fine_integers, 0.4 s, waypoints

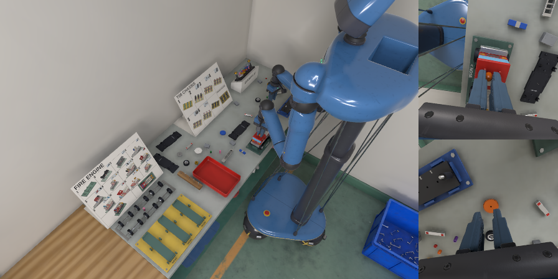R 392 -248 120, 0 1 -100, 25 97 1, 19. L 294 63 129, 0 1 -100, 100 0 0, 11. Base. Camera -128 1117 1444, 38 -50 -78, -80 -61 0
39222,-24819,12016,-3907,-31115,-109,1915,29425,6303,12902,-22179,-22161,-129,1104,0,0,0

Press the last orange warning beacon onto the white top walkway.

43082,-33519,10787,-5429,-30925,42,2008,27936,1384,12312,-22200,-22189,-9,0,-4,-28,-5
